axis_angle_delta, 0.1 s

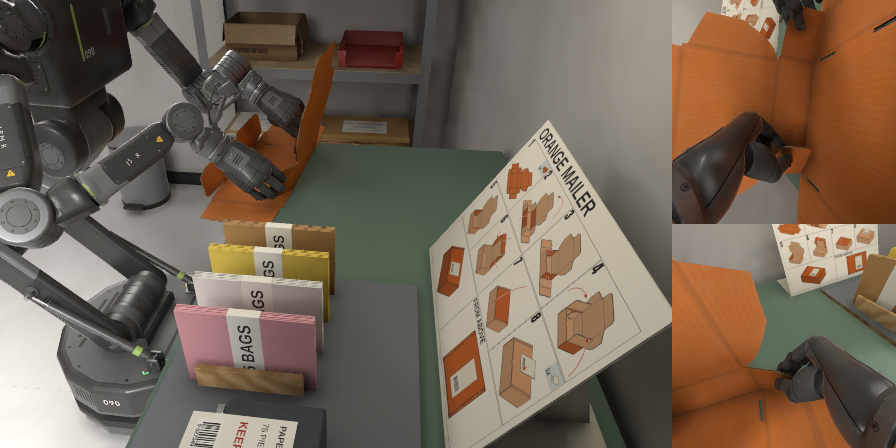R 486 -150 871, 34 59 -73, 80 -59 -10, 0, tips 15 41 124, 22 52 126, 5 53 125, -14 53 123, -27 50 109. L 499 66 870, 46 37 -81, -72 68 -10, 0, tips 15 -41 122, 17 -52 123, 7 -45 62, -10 -43 56, -22 -41 51. Base. Camera 699 -1024 1370, -8 82 -56, 99 11 1

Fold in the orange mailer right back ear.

right position: 0.3 0.8 0.0; rotation: -0.25 -0.03 -0.97 8.8; thumb: 0.5 3.4 -1.9; index: -0.4 -2.1 -1.0; middle: 0.0 -0.9 -0.5; ring: 0.2 -1.0 -0.5; little: -0.1 0.1 0.0
left position: -0.2 0.0 -1.0; rotation: 0.12 0.98 -0.17 1.2; thumb: 1.1 -2.3 -1.1; index: 0.8 3.1 -2.1; middle: 0.0 0.0 0.1; ring: 0.0 0.0 -0.1; little: 0.0 0.0 0.0
base: 0.0 0.0 0.0
